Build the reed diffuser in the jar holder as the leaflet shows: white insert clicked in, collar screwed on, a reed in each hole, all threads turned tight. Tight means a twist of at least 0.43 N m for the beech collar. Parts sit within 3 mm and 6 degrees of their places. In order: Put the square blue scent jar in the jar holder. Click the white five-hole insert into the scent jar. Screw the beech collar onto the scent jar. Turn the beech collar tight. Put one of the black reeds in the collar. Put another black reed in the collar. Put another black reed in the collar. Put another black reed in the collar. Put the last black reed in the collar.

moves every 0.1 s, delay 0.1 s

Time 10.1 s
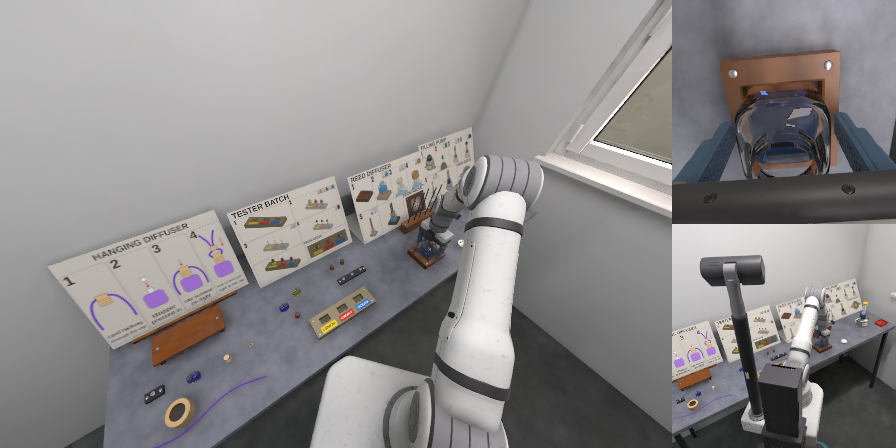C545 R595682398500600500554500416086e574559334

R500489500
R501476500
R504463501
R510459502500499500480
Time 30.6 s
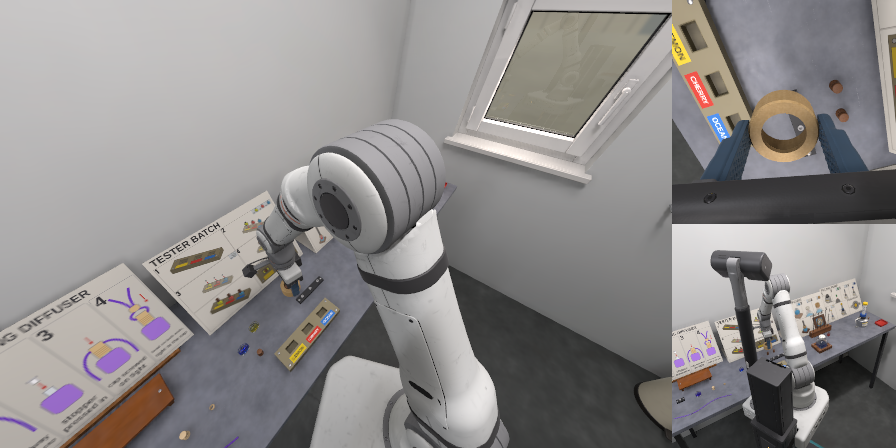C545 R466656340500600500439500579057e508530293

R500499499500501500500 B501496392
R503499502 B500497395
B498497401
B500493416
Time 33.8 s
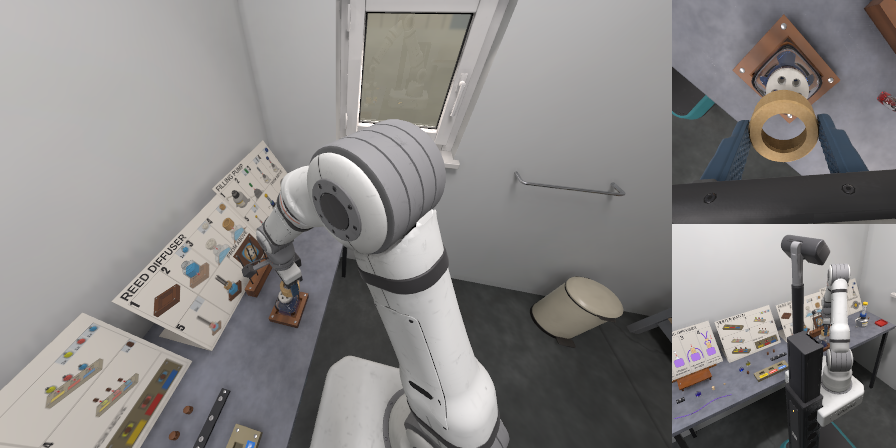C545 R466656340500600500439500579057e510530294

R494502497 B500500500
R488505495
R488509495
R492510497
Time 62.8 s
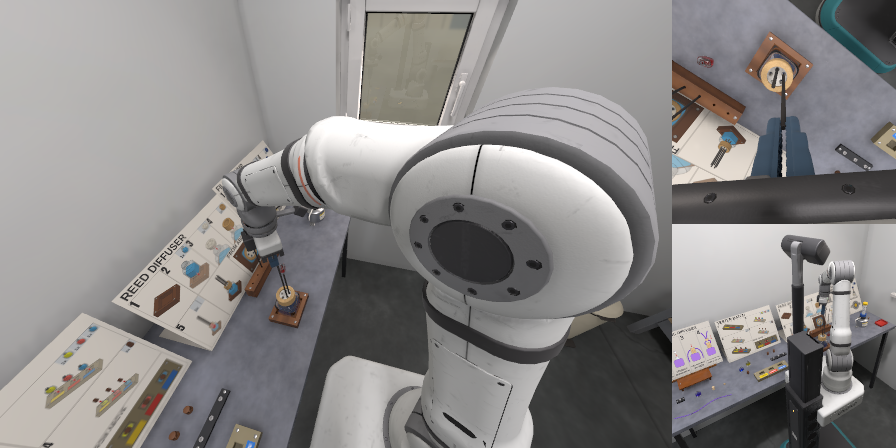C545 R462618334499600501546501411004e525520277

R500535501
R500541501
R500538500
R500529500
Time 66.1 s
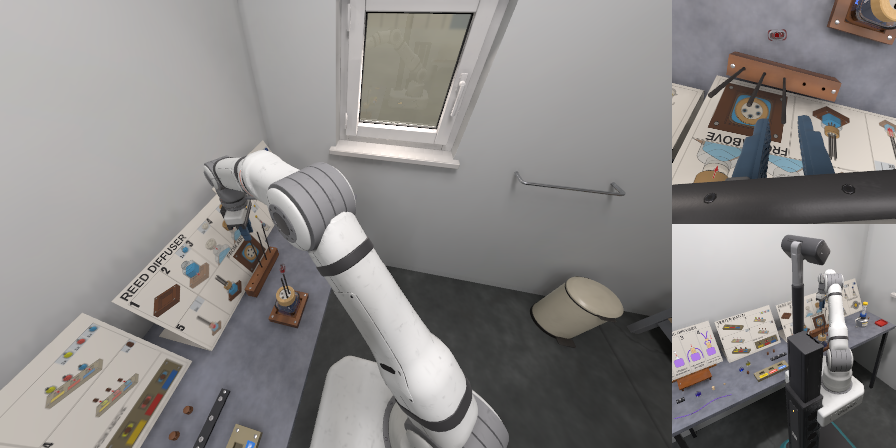C545 R429637373500600500511500401024e491552311

R497516500500500499476
R500510499
R500505499
hold
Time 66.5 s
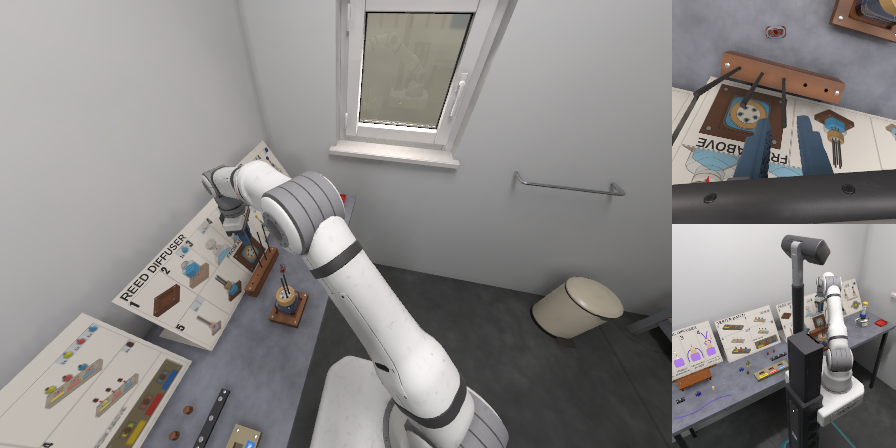C545 R428642373502600499511499401013e490555312

hold
hold
hold
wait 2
R500487500500502500500
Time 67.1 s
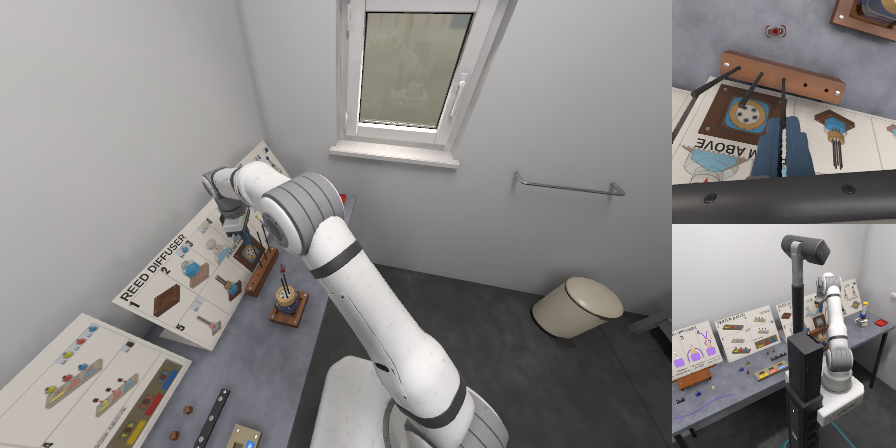C545 R428643373502600499511499401004e490555312

R500474500500504500500
R502460497500506500500
R505455493500508500500
R514459481501508500500
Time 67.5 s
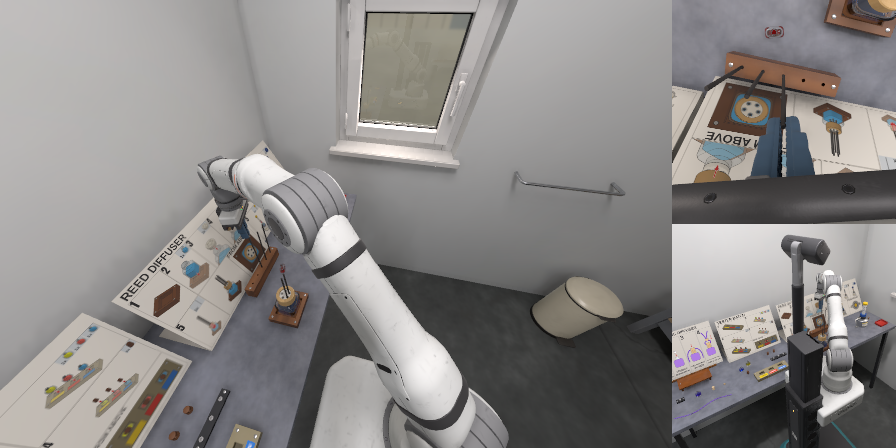C545 R428630373502600499504499400004e493549309

R525468469501508500500
R530474462501508500500
R531477461500508500500
R531479461500508500500
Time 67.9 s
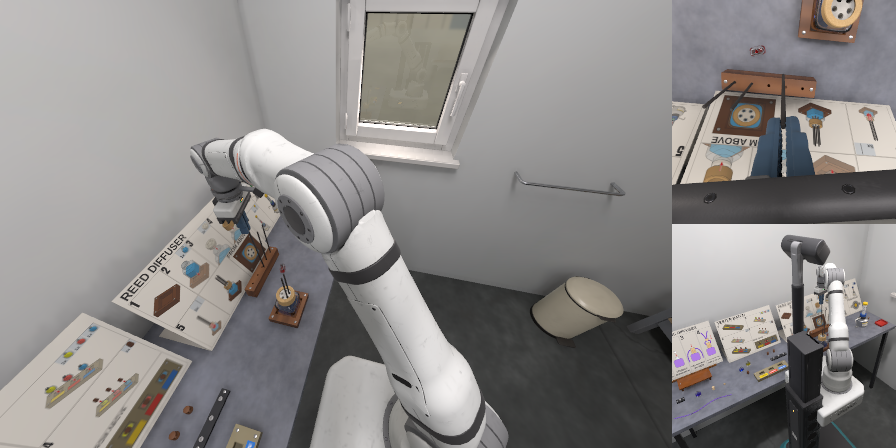C545 R438617360501600501492501400004e505533296

R532481460500508500500
R532486459500508500500
R531493460500508500500
R524501468500507500500
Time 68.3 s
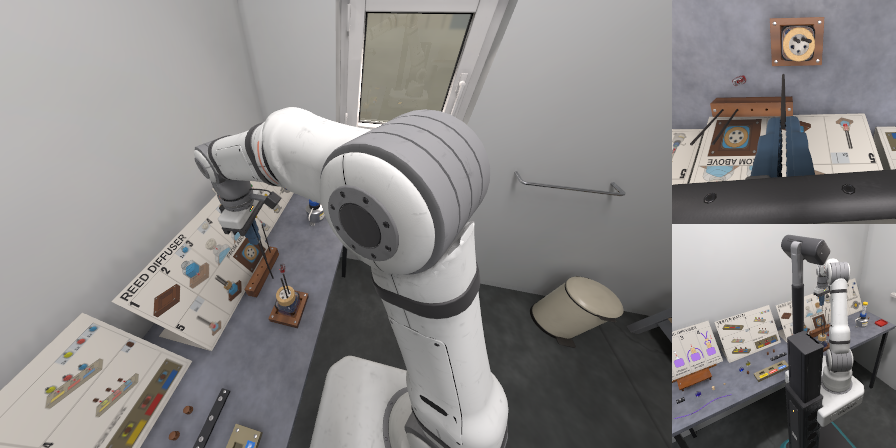C545 R450611345501600501482501402004e516525285

R516506478500505500500
R508505490
hold
R500500500
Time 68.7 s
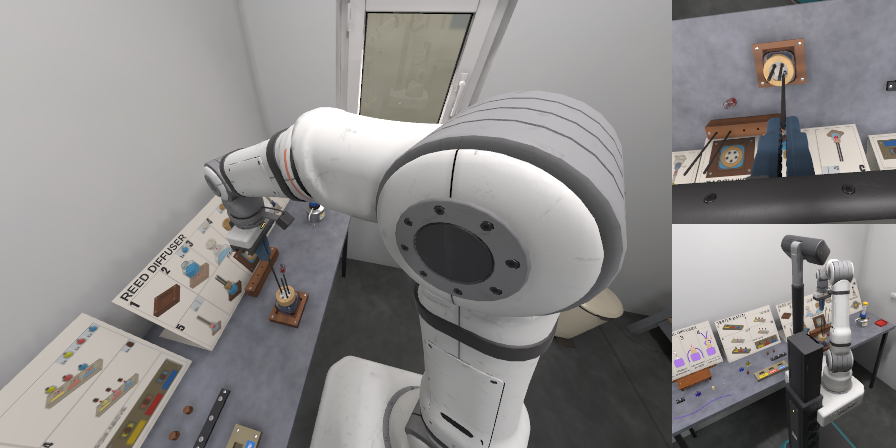C545 R458612335501600502475502403004e523520277

hold
hold
hold
R499507500
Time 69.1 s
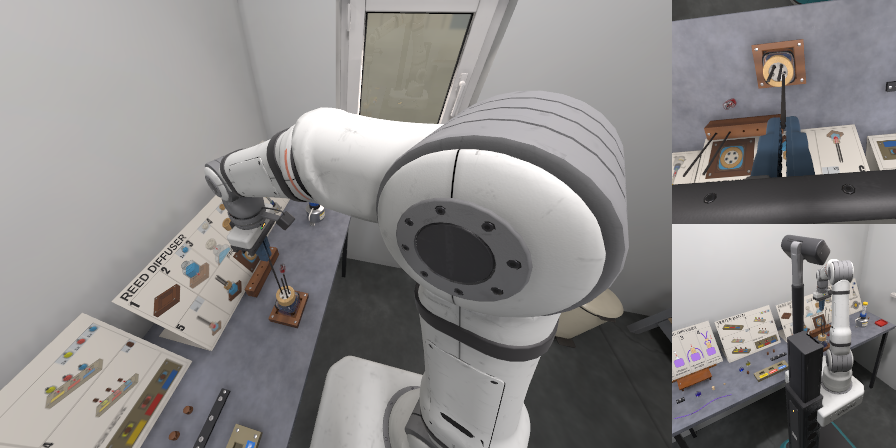C545 R458612335501600501475501403004e523520277

R497514500
R498517499
R499517499
R501520500
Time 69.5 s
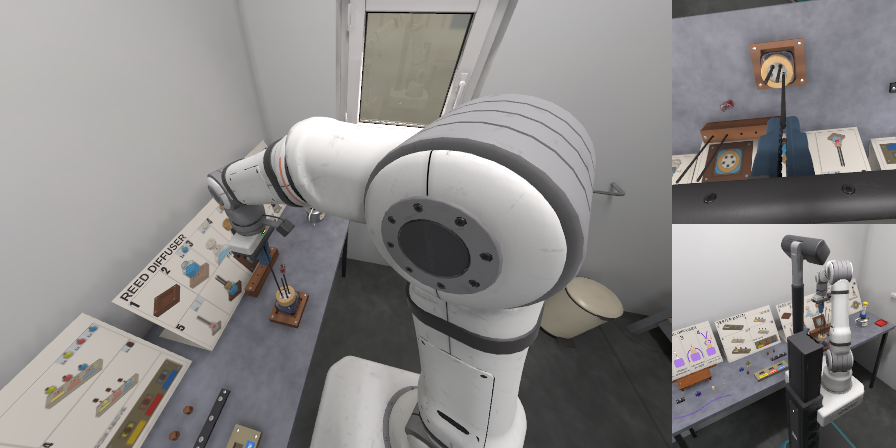C545 R457618335501600501475501403004e521521278

R500526501
R500535501
R500541500
R501538500
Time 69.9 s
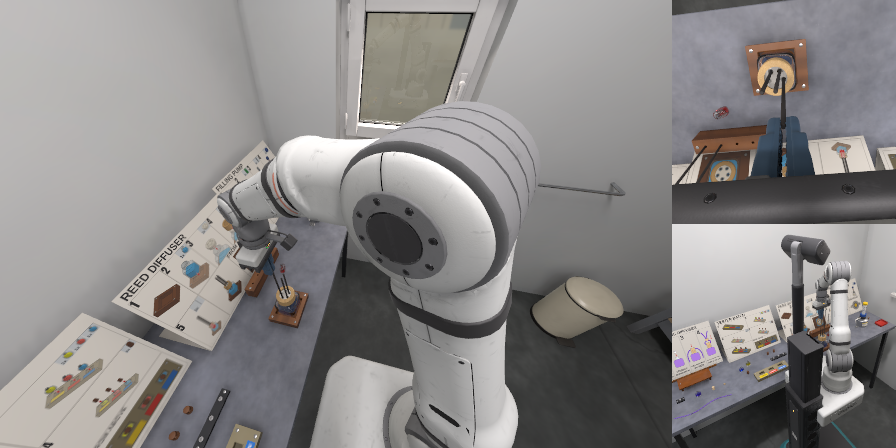C545 R457630335501600501475501403004e518523282

R501529500
R500515500
hold
hold
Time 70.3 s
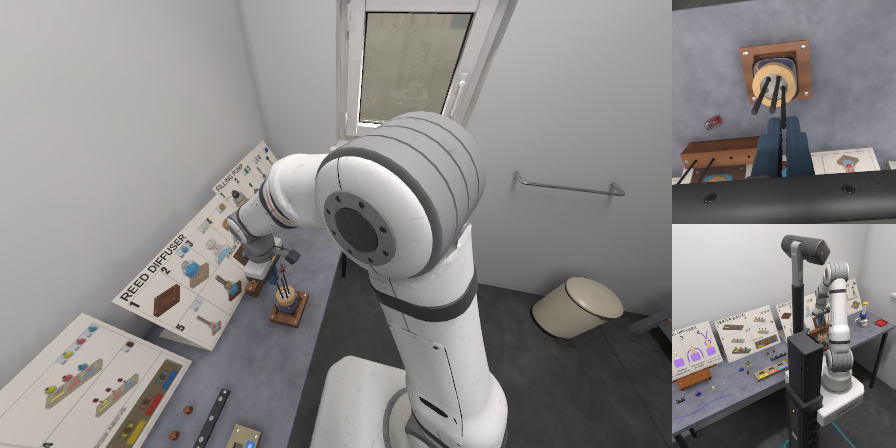C545 R457640335501600501475502403004e513526286

hold
R500500500500500500510
R500500500500500500509
hold
hold
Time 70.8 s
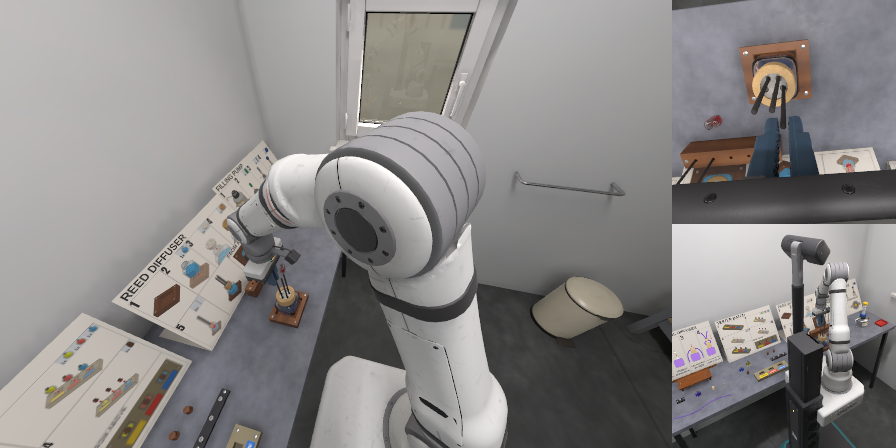C545 R457641335501600501475502403012e513526286

R500494500
R500484500
R497476507500500500511
R490475519
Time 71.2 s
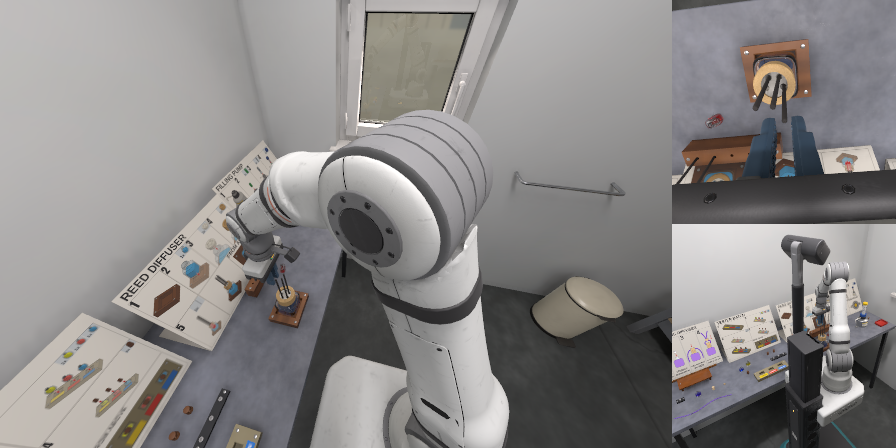C545 R457638335501600501475502403013e514525285

R483482532499500500500
R479493541
R478501544
R477503545500500501500
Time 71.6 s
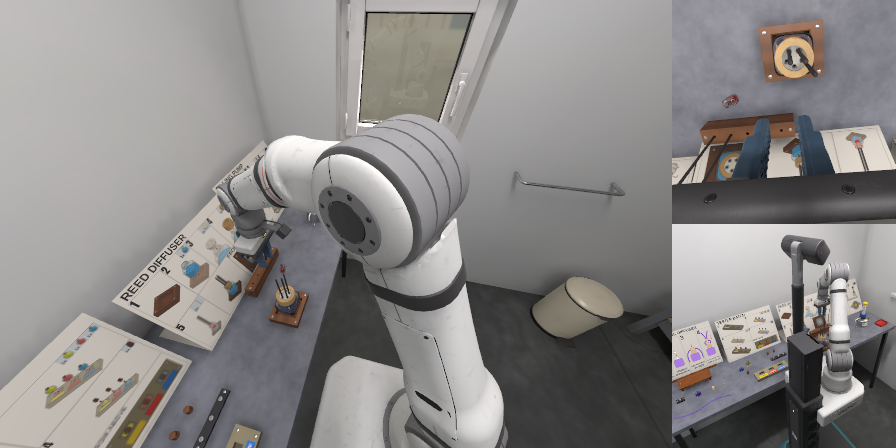C545 R451630347501600500475501403024e511528290

R477503544
R477503544
R477504544
R478505543
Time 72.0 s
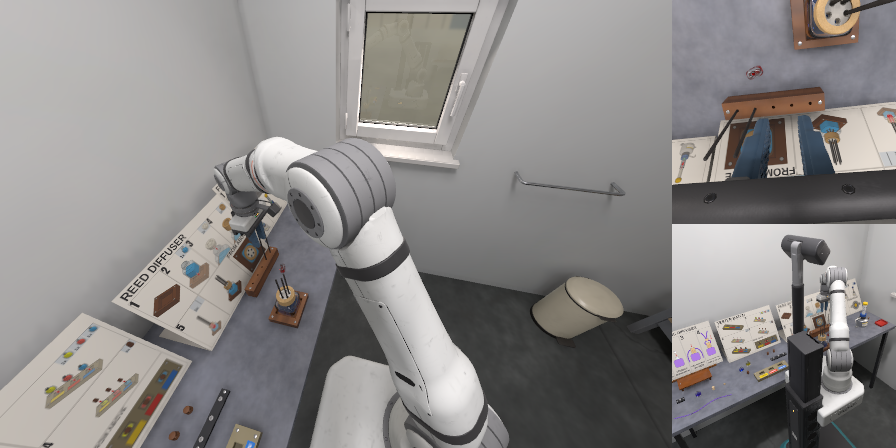C545 R440631368500600500475500403024e499543307

R481506536
R487508525
R493507513
R497504505
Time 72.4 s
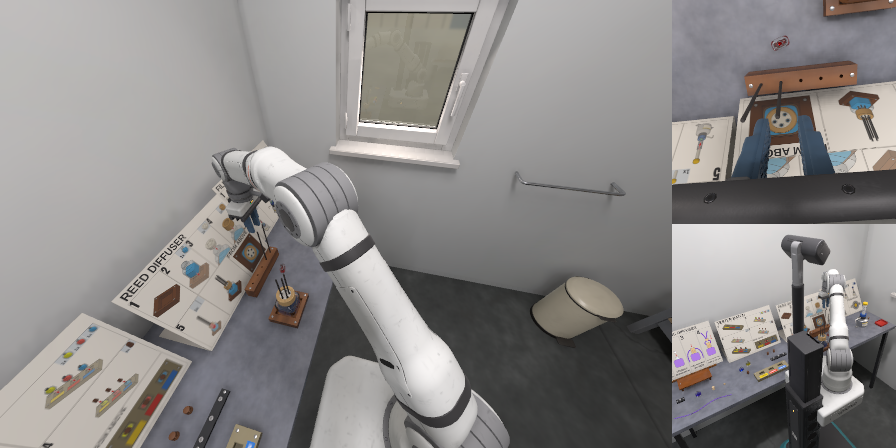C545 R433634381500600500475500403024e494554315

hold
hold
hold
R500507499500500502500
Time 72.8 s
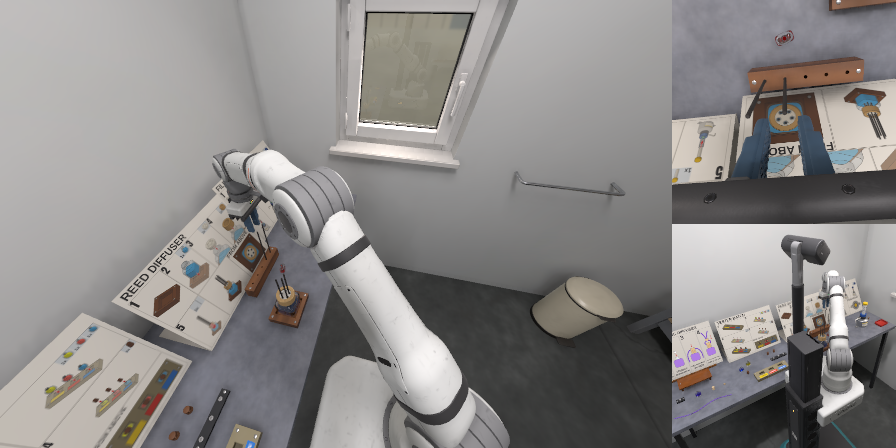C545 R432635382500600500475500403024e493554315

R499515499500500503500
R499517500
R499514500500500501476
R500509500
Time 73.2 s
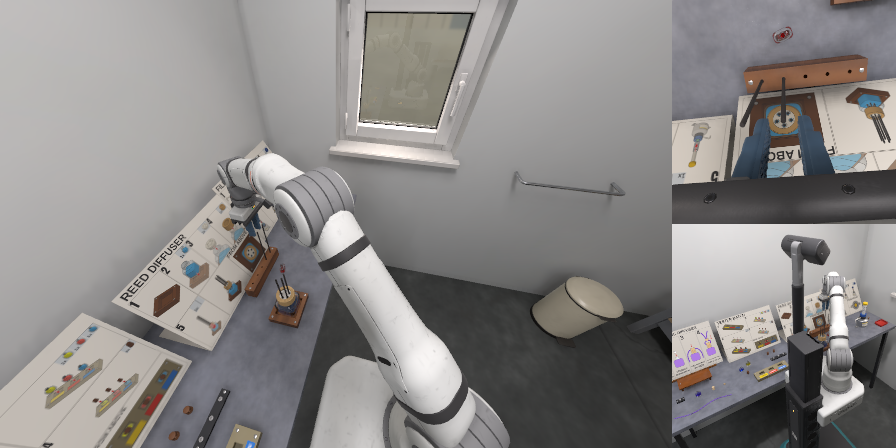C545 R432641382497600500475499403022e493555316

R501505500
hold
hold
hold
